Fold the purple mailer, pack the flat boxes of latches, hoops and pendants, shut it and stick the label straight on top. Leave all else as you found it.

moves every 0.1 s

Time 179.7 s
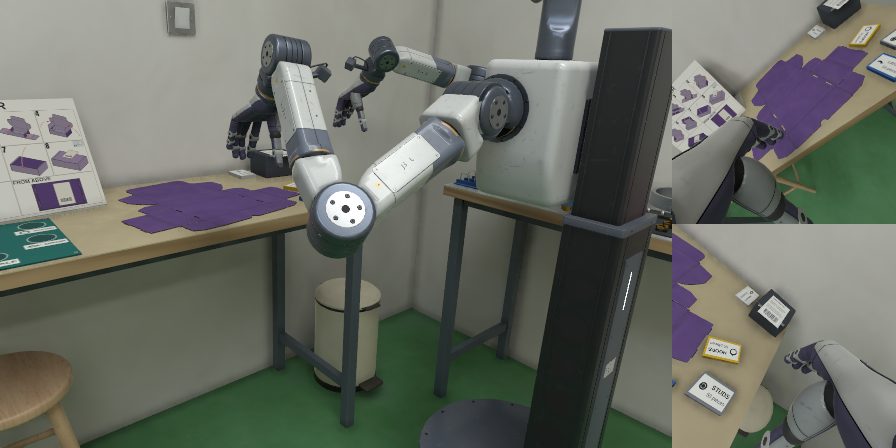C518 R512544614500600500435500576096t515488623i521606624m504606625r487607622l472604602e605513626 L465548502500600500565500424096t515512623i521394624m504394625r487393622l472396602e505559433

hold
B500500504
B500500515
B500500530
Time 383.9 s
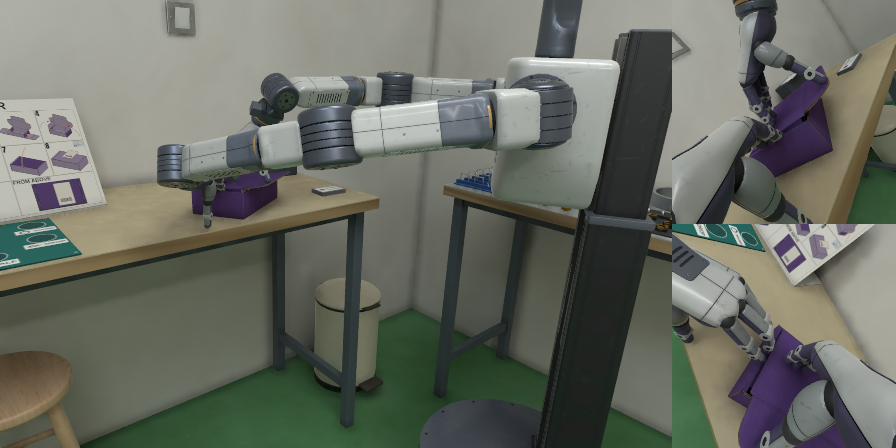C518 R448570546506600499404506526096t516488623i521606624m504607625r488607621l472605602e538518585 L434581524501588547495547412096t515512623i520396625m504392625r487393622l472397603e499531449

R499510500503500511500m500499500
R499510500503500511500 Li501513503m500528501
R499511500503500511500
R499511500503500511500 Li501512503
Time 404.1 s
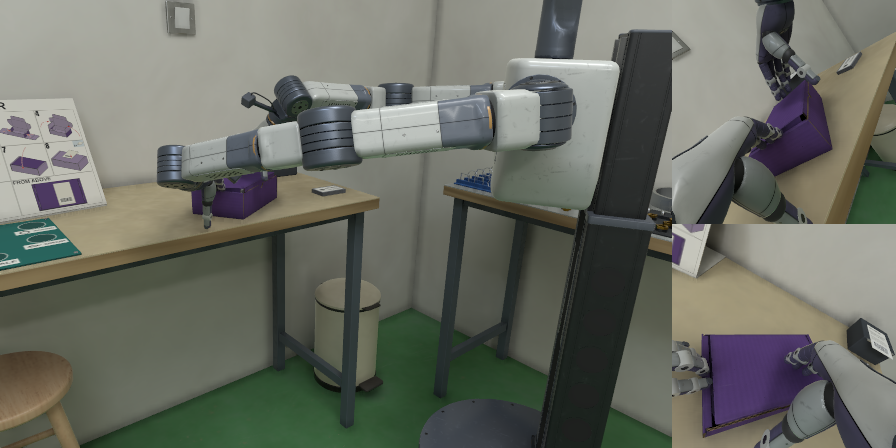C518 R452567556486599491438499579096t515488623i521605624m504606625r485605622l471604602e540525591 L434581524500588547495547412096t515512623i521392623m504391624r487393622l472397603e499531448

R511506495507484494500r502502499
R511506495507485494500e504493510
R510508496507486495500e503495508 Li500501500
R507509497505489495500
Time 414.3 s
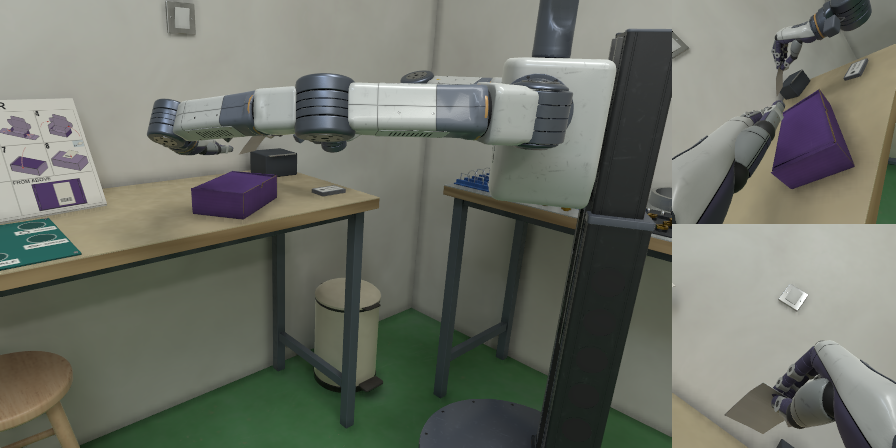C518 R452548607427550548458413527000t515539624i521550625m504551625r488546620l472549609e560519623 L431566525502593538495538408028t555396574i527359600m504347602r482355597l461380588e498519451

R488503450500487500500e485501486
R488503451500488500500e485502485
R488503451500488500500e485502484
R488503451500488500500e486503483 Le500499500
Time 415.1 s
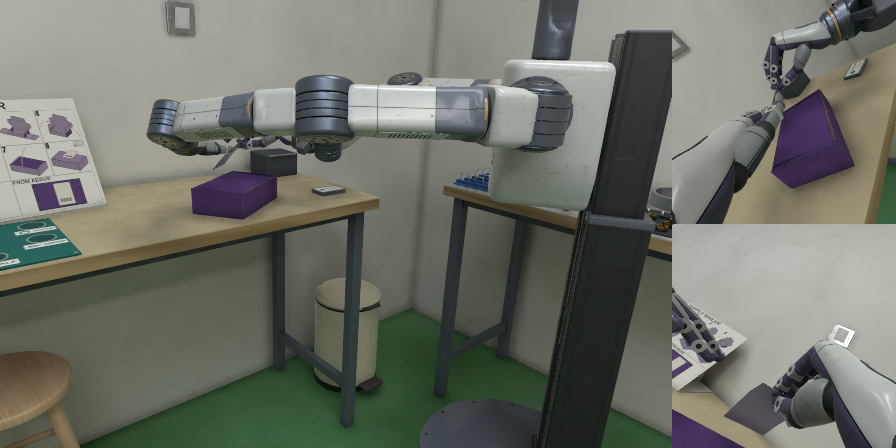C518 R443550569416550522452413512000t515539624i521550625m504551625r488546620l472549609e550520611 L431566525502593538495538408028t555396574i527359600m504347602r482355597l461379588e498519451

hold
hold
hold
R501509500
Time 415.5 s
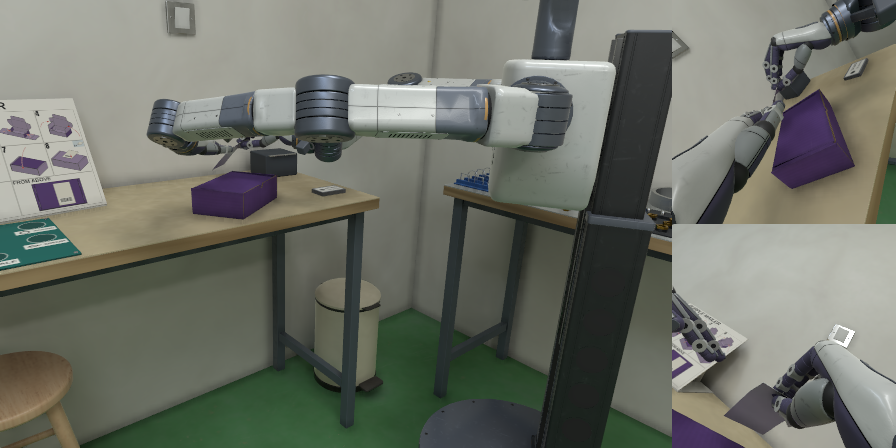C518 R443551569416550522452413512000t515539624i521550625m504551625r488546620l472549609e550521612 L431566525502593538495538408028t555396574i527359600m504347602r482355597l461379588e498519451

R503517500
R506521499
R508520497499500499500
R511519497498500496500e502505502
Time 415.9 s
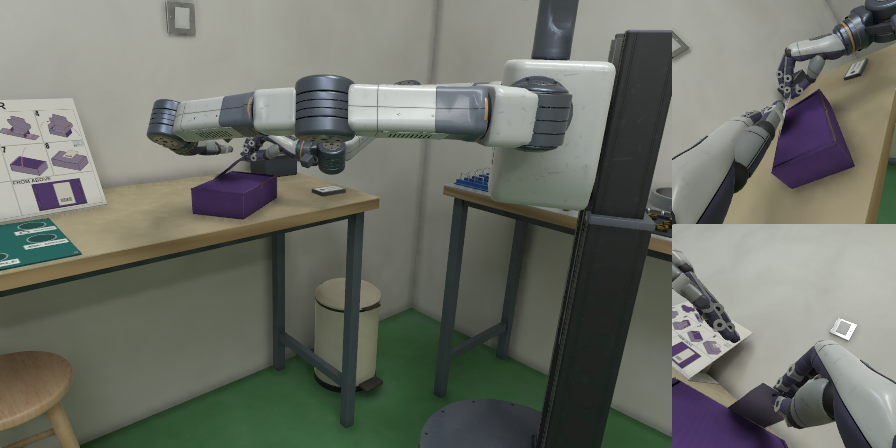C518 R446560568417551521450414513000t515539624i521550625m504551625r488546620l472549609e551526612 L431566525502593538495538408028t555396574i527359600m504347602r482355597l461379588e498519451

R512518497498500494500e501501501
R510519497498500493500
R508520497498500492500
R506518498498500492500t500510497i499493497r500501500 Ll500501500
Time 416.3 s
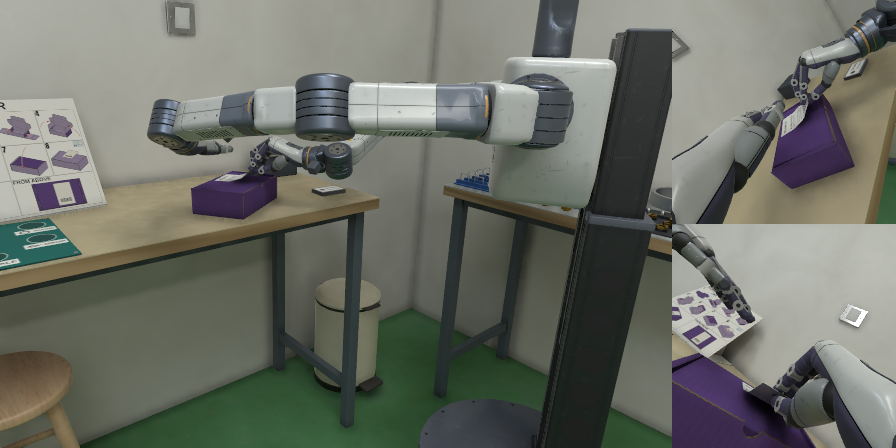C518 R450568567423560520442420515000t515539624i521550625m504551625r488546621l472549609e552527613 L431566525502593538495538408028t555396574i527359600m504347602r482355597l461379588e498519451

R504514499499500494500 L501502503499499500500
R502509500499500496500 L505511520495497500500l499497497
L509522538490496500500
L511528544489496500500
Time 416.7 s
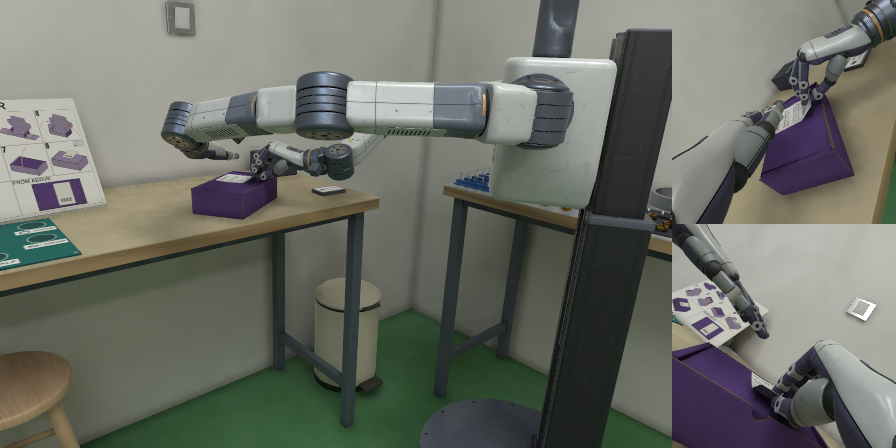C518 R451571567426564519438423516000t514539624i520550625m504551625r487549621l472549609e552528613 L433571533501595531498531405028t555396574i527359600m504347602r482355597l460379588e497519456

L509530537491495501500l500501500
Ri500493498m501498499r501497499 L505530521495497501500l500501500
L501527507498499500500
L500522500l499496495
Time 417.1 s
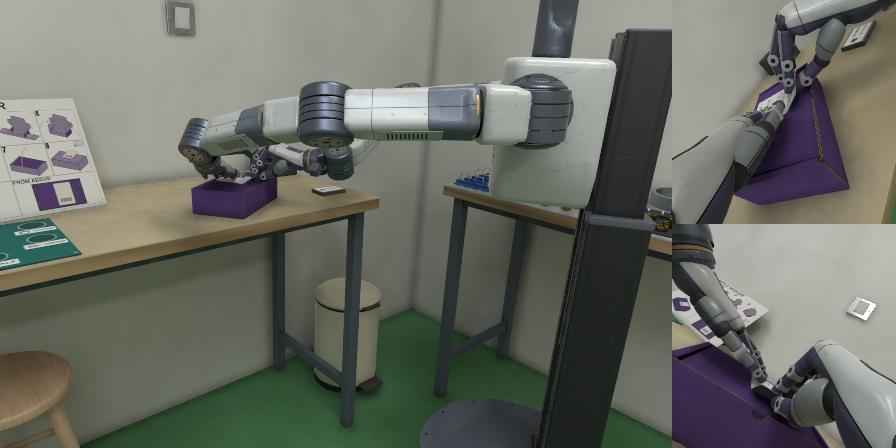C518 R451571567426564519438423516000t515539624i521550625m505551625r488549622l472549609e552528613 L435585543500598522503522402029t555396574i527359600m504347602r482355597l461381590e498523466

L501517500
L500516499m501501501r500500501
L500518500i500499499l500498497
Ri499494498r501496498 L501516501i499503503m500502503l500501500
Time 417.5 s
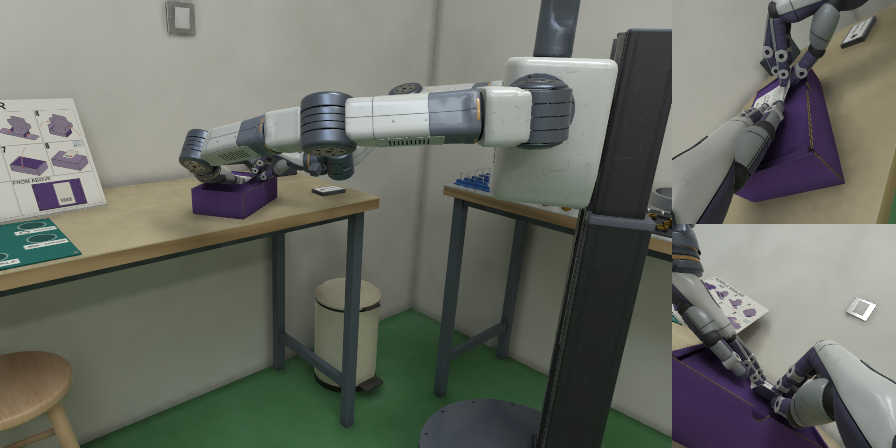C518 R451571567426564519438423516000t515538624i521550625m505551625r488549622l472549609e552528613 L435588543499597526503526403033t555396574i528354594m505343596r483352594l460379587e498527466

Li499503503r500504504l500499498
Li499502502r499505505
Li499503502m499505507l500498497
Rt500509498i500496499m500499500r500497498 L502511500i498503503m499506508r499504505
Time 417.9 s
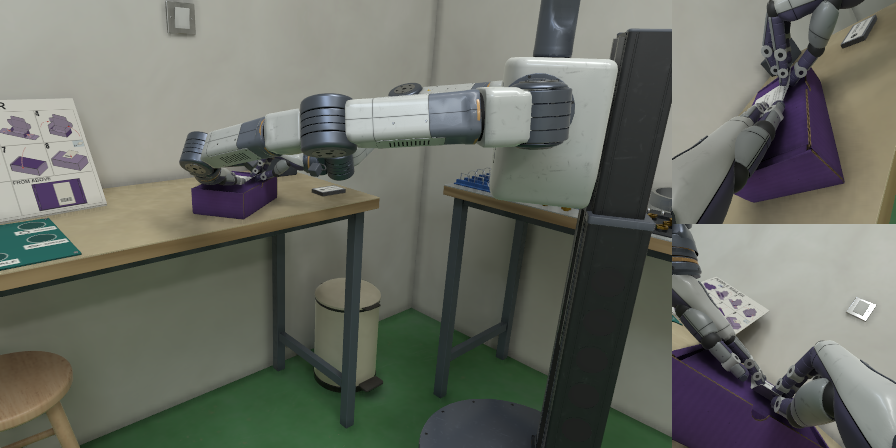C518 R451571567426564519438423516000t515538625i521550625m505551625r488549622l472549609e552528613 L435588543498596527503527404033t555396574i528354593m505342596r483352593l460378587e498528465

Rt500503499i500499500r500499499 Li498503502m499509510r499506507l500498497
Rt500499500i500501500m500501500r500501500l500501500 Li499503503m499509511l500498497
Rt500497499i500506501m500503499r500503500l500504500 Li499504504m500510511r499505506l500498496
Rt500495500i500508502m500506500r500504500l499505500 Li499504505r499505506l500498496
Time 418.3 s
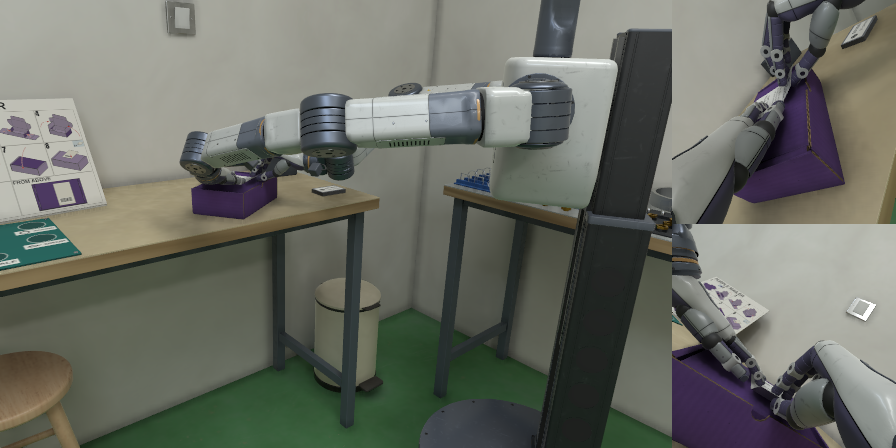C518 R452571567426564519438423516000t515536625i521551626m505552624r488550621l472550609e552528613 L435588544498596527503527404032t555396574i527355593m504343597r482353594l460378586e498528465

Rt500491500i500513501m500510501r500513501l499512500 Lm500511512r499505507l500498495
Rt500492499i500510500r500511500l500510500 Li499504505r499506507l499497496
R499501500500500500500t501493499i500506499l500508500 Li499504506r499506507l500500499
Ri500500499l501505500 Li499504506m499511512l500501502
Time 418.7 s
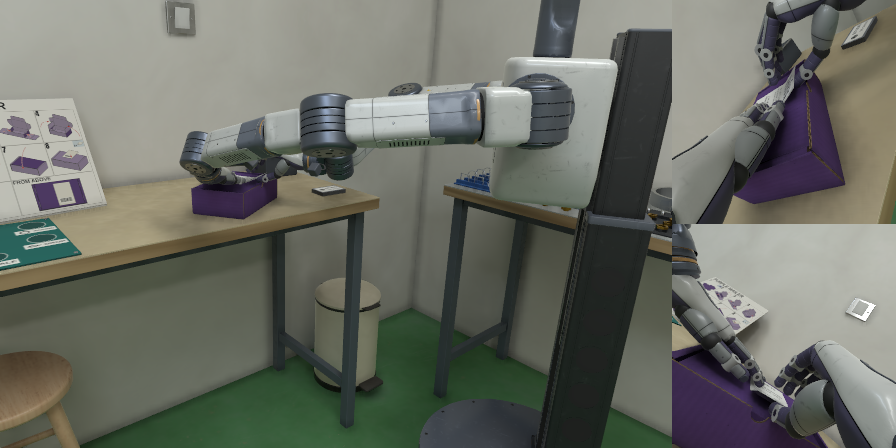C518 R451571567425564520438423516018t515530623i521564626m505561625r488562621l472563609e552528613 L435588544498596527502528404032t555396574i527355595m504344598r482353595l460376583e498528465

Rt500495500m499501500 Lm499512513r499507508
Rt500495501 Li499505506m499513513
R501500499 Li499505506m500513514
R501498499 Li499505506m500513514r500508508
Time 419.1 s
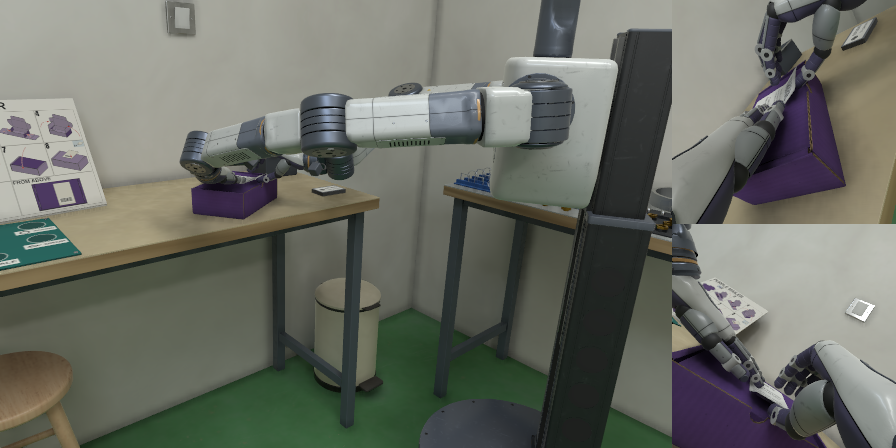C518 R451570567425564520438423516020t515528624i521562626m504562625r488562621l472565609e552528613 L435587544498596528502528404031t555396574i527356596m504345600r482354596l460377585e498528465

R506499498e500495501 Lm500514514
R511500496t500498501
R515500495 Lr499507507
R515500495 Li498505505
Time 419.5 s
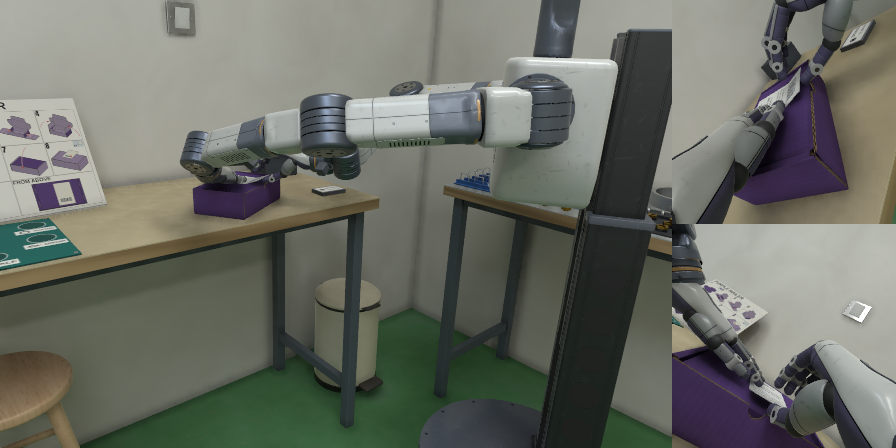C518 R456570565425564519438423516019t516528624i521562626m504562625r488563621l472565609e553527614 L435587544498596528501528404030t555396574i527357598m507346601r483356598l460377585e498528465

R514501497t499498500 Lm496514513r498506506
R511502498 Li498503503r498506506
R505502499t500504500
Rt500505500
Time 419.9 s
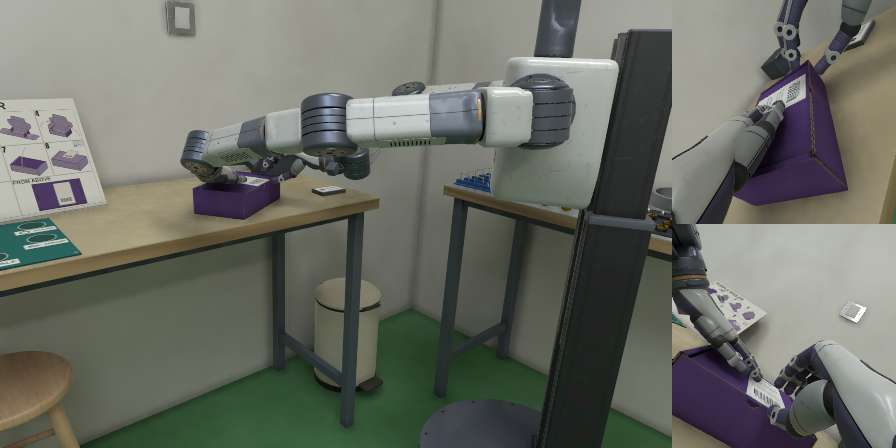C518 R461570564425564519438423516020t515527625i521562626m504562625r488563621l472565609e554527616 L435587544498596528501528404030t555396574i527357598m506346601r483356598l460377585e498528465

Lm496514513
R497503501
Li499503503
Lr498505506
R496503501 Li499502502m496514514
R495504501e498498498
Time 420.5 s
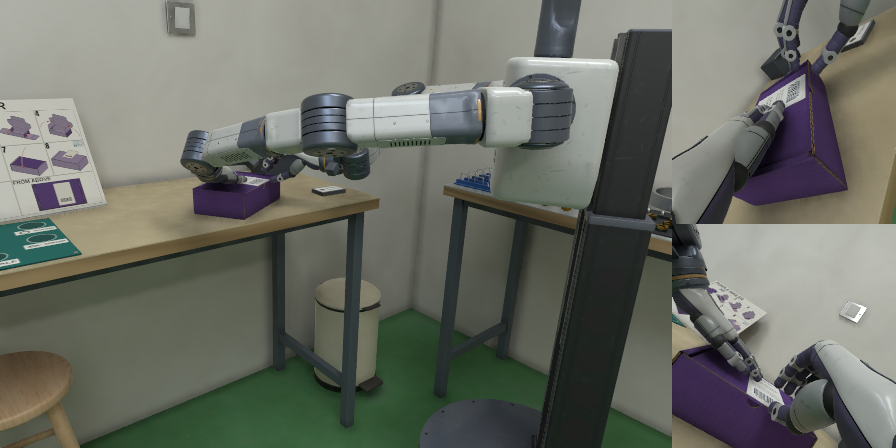C518 R461570564426564519438423516016t515531625i521562626m504562625r488563621l472565609e554527616 L435587544498596528501528404030t555396574i526357597m505346601r482355598l460377585e498528465

Lm495514514r498504505
hold
hold
R495488505499501496500t500493500i500507500m500507500r500507500l500507500 Lr499506506
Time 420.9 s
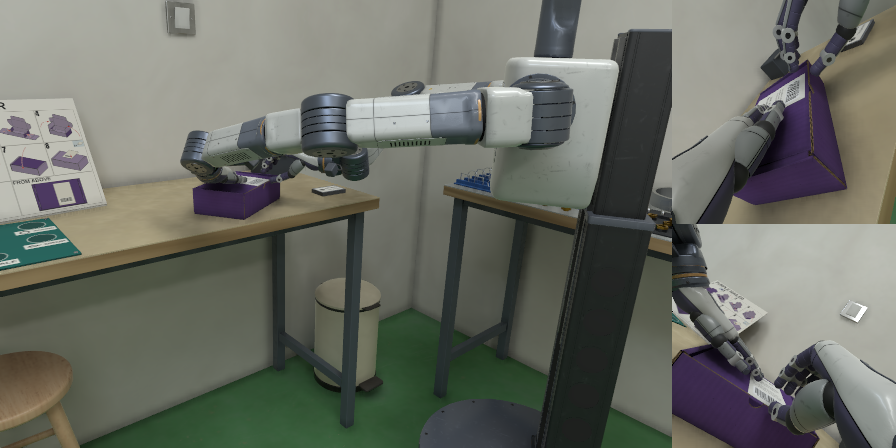C518 R461570564426564519438423516016t515531625i521562626m504562625r488563621l472565609e554527615 L435587544498596528501528404030t555396574i526357597m505345601r482355598l460377585e498528465

R493476509497501491500 Lr499505505
R490481509496500486500e503473506
R488494508495500483500e500476500 Lr499504504e501500510
R486501507495501482500e498480497 Lr499505504
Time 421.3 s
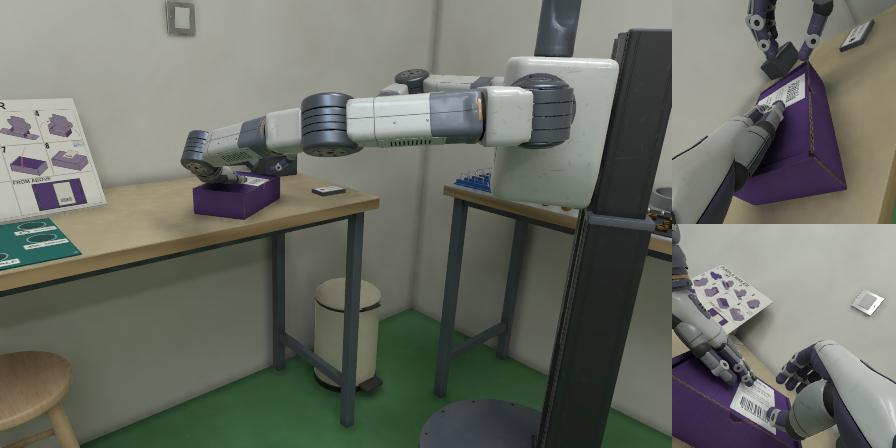C518 R458563567439577516425437520030t515525625i521569626m504569625r488569621l472572609e555517617 L435587544498596528501528404030t555396574i526357597m505345601r482355597l460377585e498528465

R486502506495501482500e497483495 Li500502503
R486502506495500483500e496485494 Lm495515514
R486502507494500483500e495484492
R486503508494501482500e493486489 Li500502502
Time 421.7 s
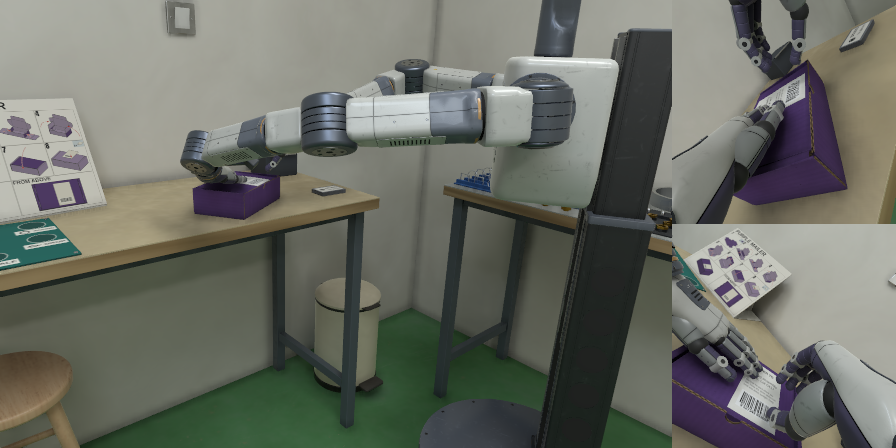C518 R454564569461591511412459525030t515524625i521569626m504569625r488569621l472572609e553510614 L435587544498596528501528404030t555396574i527356597m505346601r482356597l460377585e498527466

R486503507495501482500 Lm495516514
R485503506495501482500 Lm495517515
R486503506495501483500 Li500503502r499504505
R486503507495501483500
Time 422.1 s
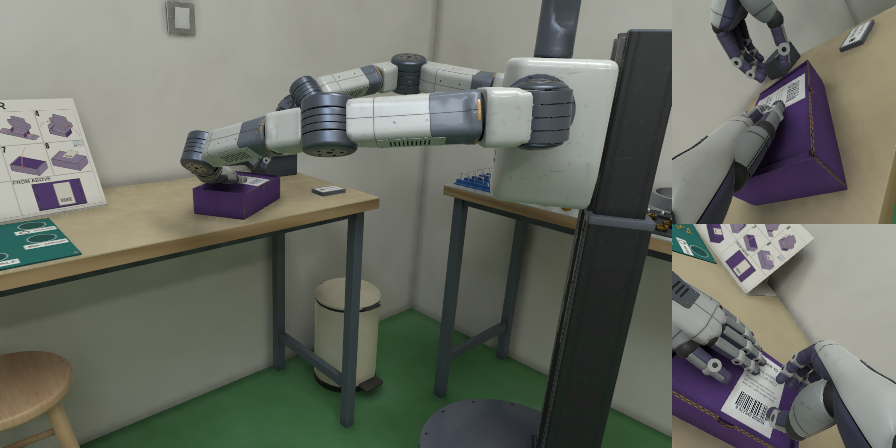C518 R450564572486599504405486528030t515524625i521569626m504569625r488569621l472572609e549508608 L435587544498596528501528404030t555396574i527357597m505346601r482355597l460377585e498528466

R485504507495500483500 Lm494517515
R481508508495500484500 Li500502502r500505506
R478512509496501486500 Li500501502m494517516
R479516508497500490500 Lm494518516
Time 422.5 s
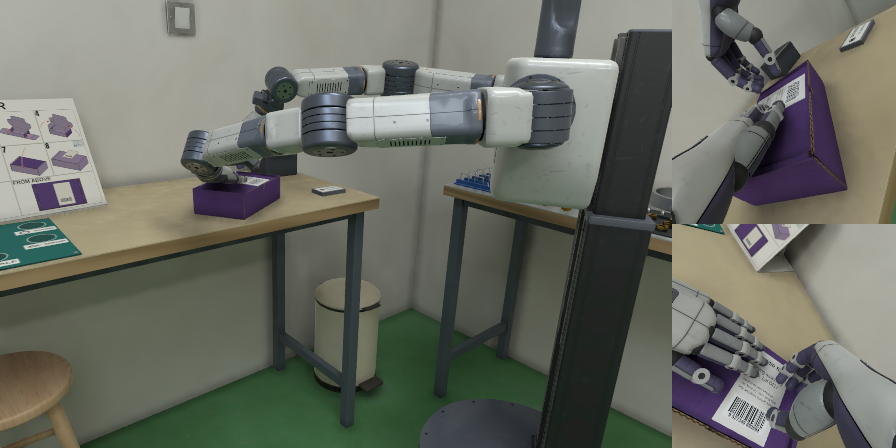C518 R444566574510599497405510529030t515524625i521569626m504569625r488569621l472572609e541513594 L435587544498596528501528404030t555396574i527357597m505346601r482355598l460377585e498527465

R481520506 Li500502503m494517516
R491519504 Lm494518516r500505505
R504514500
R517511497e511493532
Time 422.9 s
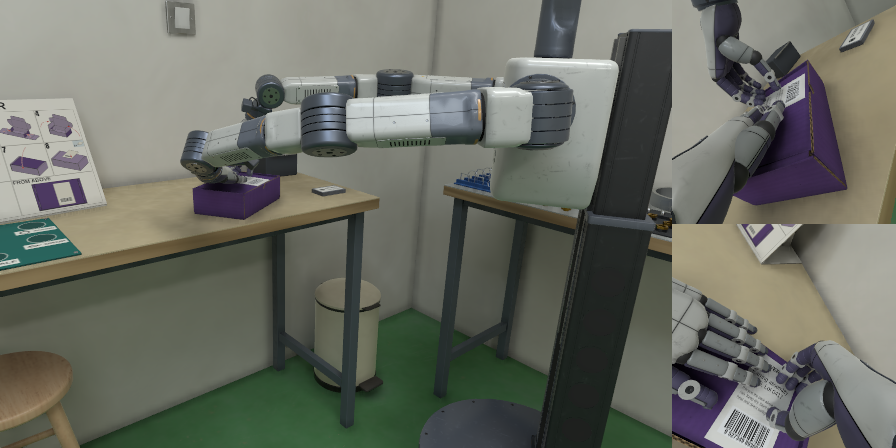C518 R440571575513599496405514528030t515524625i521569626m504569625r488569621l472572609e539517588 L435587544498596528501528404030t555396574i527357597m504346601r482355598l460377585e498527466

R525511494e515488536 Lm494518516
R530512492
R531513491i500498500
R527513487 Li501502502m495518516
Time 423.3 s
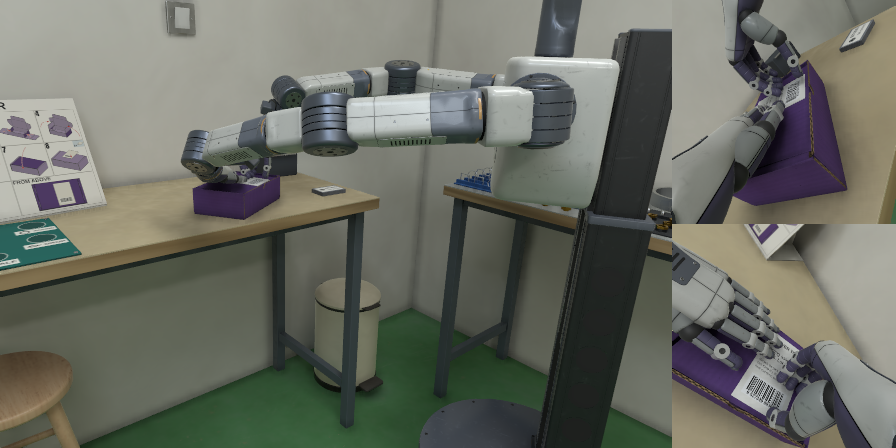C518 R451572572511599496405512528031t515524625i521571626m504569625r488569621l472572609e545512602 L435587544498596528501528404030t555396574i526357597m504346601r482356598l460377585e498527466

R517512483i500497499
R506512478 Li501501502m495518517r501504504
R497511474
R494509479 Li501501501
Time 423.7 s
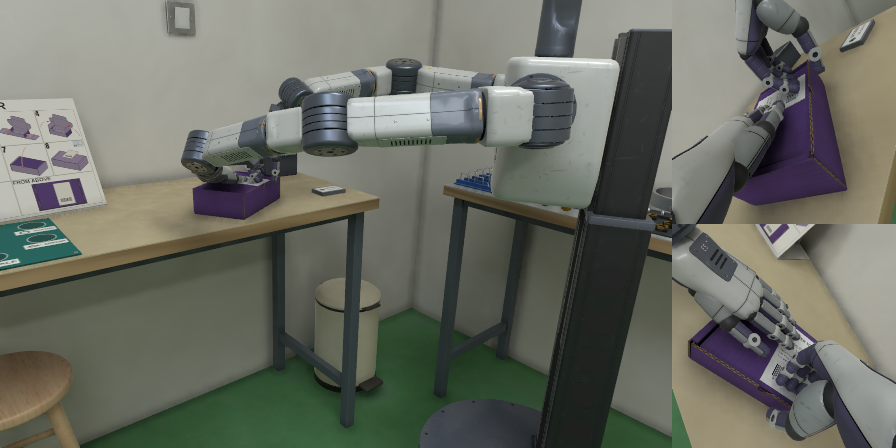C518 R457573563512599496405512529027t515524625i521566624m504567624r488569621l472572609e544511601 L435587544498596528501528404030t555396574i527357597m504346602r482356598l460377585e498527466

R496509491i500503502 Lm495517516
Ri501504502m501503502 Lm494517515
Ri501505502m501504502
Ri501506502 Lr501504505
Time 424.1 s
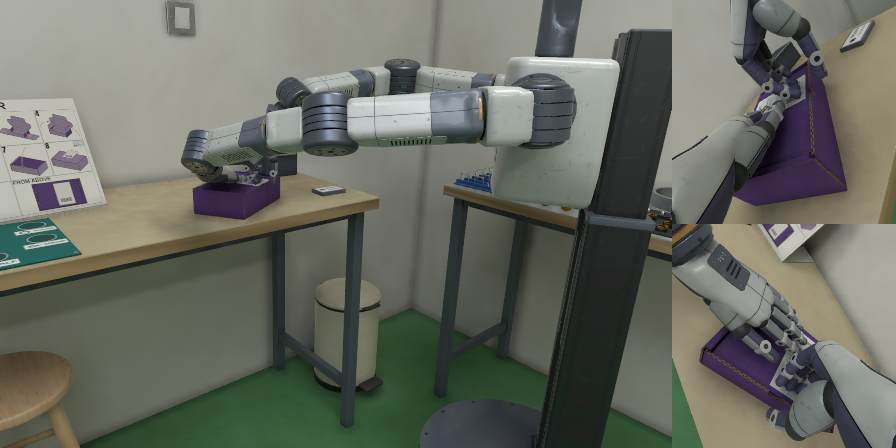C518 R457573560512599496405513528027t515524625i521565625m504568625r488569621l472572609e544511599 L436587544498596528501528404029t555396574i527358599m504347602r482356598l460377585e498527466

R498504500i501507502 L498507498i500500499m495518515
R499495502i501508502m500504502e500493500 L498493498i500500499r501503504
R500487505t500499500i500509501m500505501r500502500l500501500e504488504 L497482492i501499498
R504480508t500500499i500503500m499500500r500500501l501500500 L498474484496499499500i500497496m496513511r501499499
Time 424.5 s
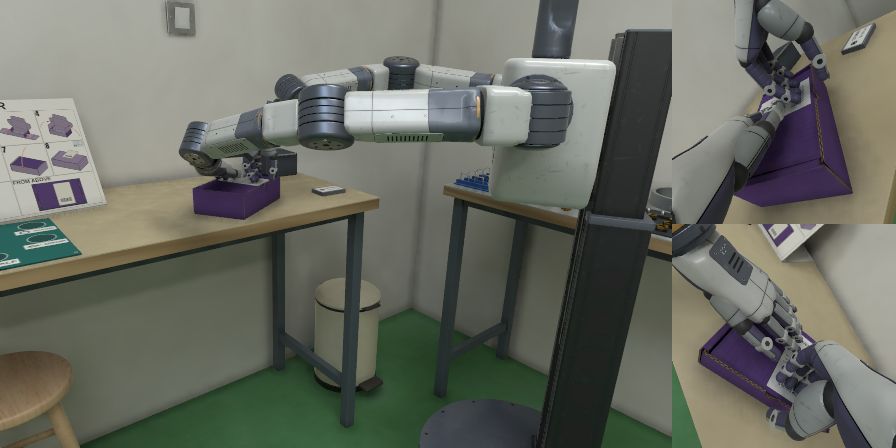C518 R456570561514599496405514528033t515524625i522573626m505572627r488570621l472572609e544509600 L435582543499597525502525403023t555396574i527360601m501357612r483359602l460377585e498523463

R511480512t500494500i499503499m500504499r500506500l500506500 L500473471498499499500m499510508r500497496
R518485520t500498500i500499499m500500499r500502500l500501500 L500477458501499500500m503490492
R522490525t500491500i500506499m500508499r500509500l500508500 L499482450502498500500m505485488r499498497
R522491526t500497500i500502500m500503500r500503500l500503500 L499484448502499499500m504486487
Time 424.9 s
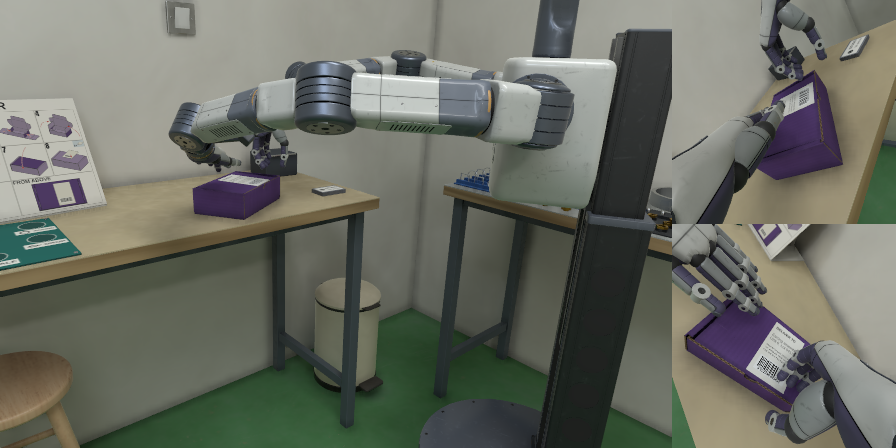C518 R463563569513599496405514528040t515520624i521575625m504575625r488575622l472576609e550505609 L435573526498597525504525403025t555396574i526359601m502354610r483356598l460377585e498514446

R522491525t500489500i500510500m500510500r500510500l501509500e522491525 L499483449502499499500m502493492
R523491525t500497500i500503500m500503500r500503500l500506500e523491524 L499483449503499500500
R523491525t500489500i500510500m500510500r500511500l500511499e523494523 L500484449503500500500
R522492525r500508500e524495522 L499484449502499499500
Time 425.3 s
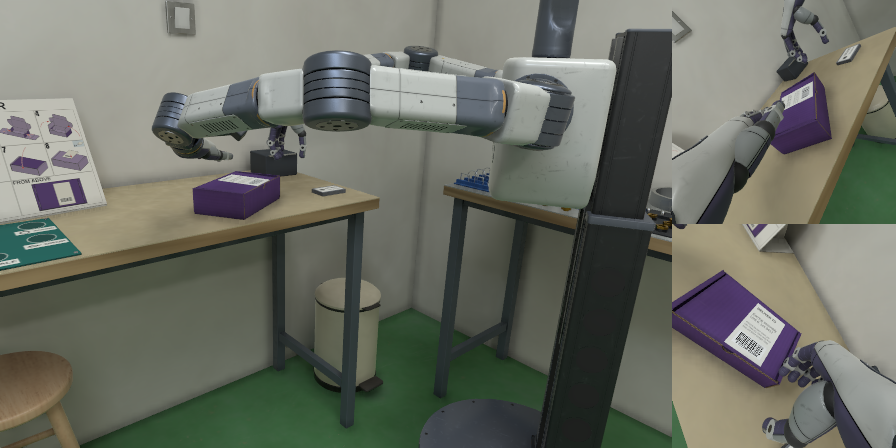C518 R473559580513599496405514528057t515511624i521583625m504583626r487584622l472587609e560501620 L435565504498596529505529405028t555396574i526359601m504347602r482355597l460377585e503511427

R516494519 L499488463501499499500
R507497509 L500495484
hold
hold
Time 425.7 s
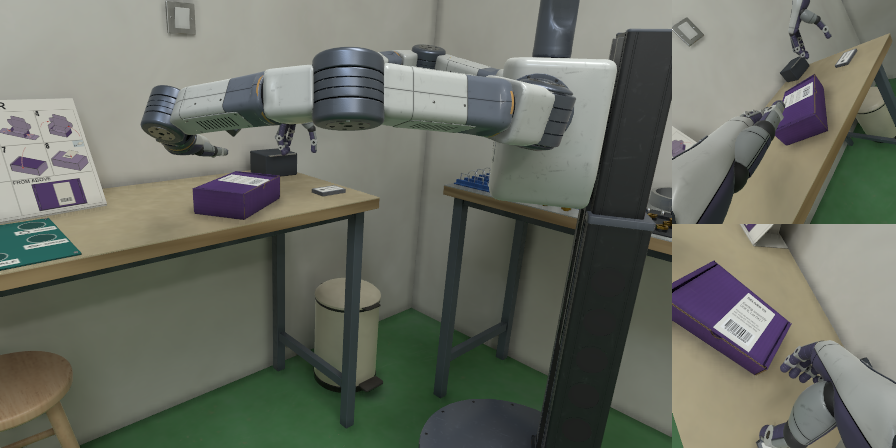C518 R477557585513599496405514528069t515505624i521589626m504589626r487590622l472592608e565501625 L435562494498595530506530405028t555396574i526359600m504347602r482355597l460377585e505510421

L499501500500500500500
hold
hold
R501499499
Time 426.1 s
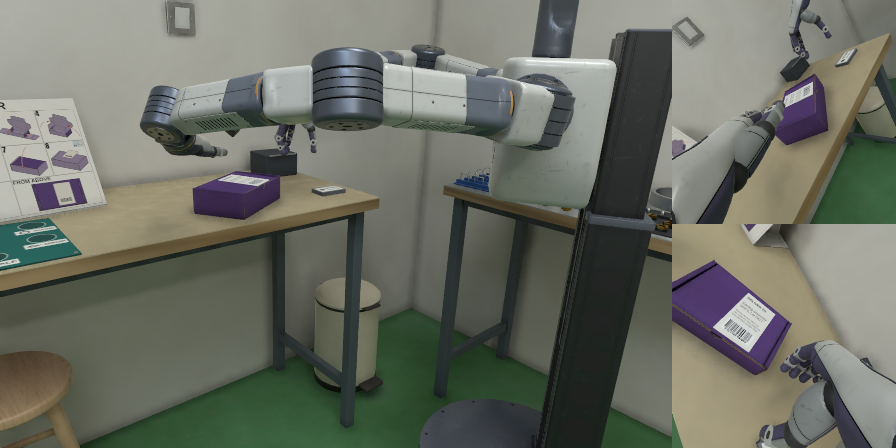C518 R477557585514599496405514528069t515505624i521589626m504589626r487590622l472592608e565500625 L435562494498595530506530405028t555396574i526359600m504347602r482355597l460377585e505510421

R502499499 L500501501
R502499500
R501499500
hold
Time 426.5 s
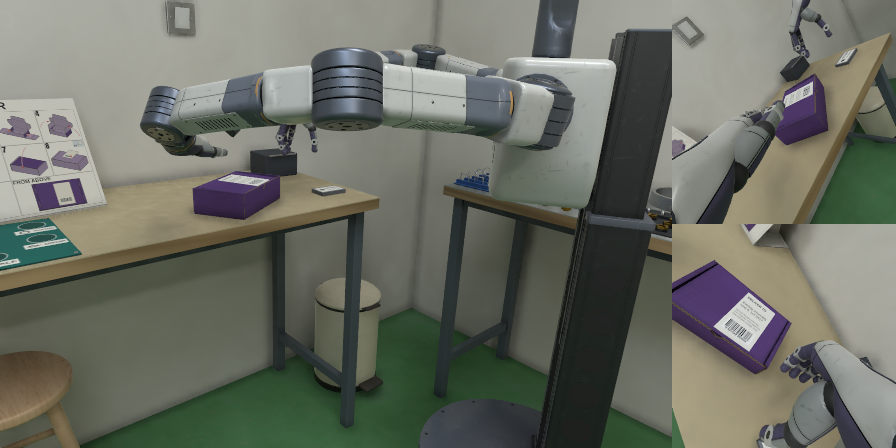C518 R478557585514599496405514528069t515505624i521589626m504589626r487590622l472592608e565500625 L435562494498595530506530405028t555396574i526359600m504347602r482355597l460377585e505510421

hold
hold
hold
hold
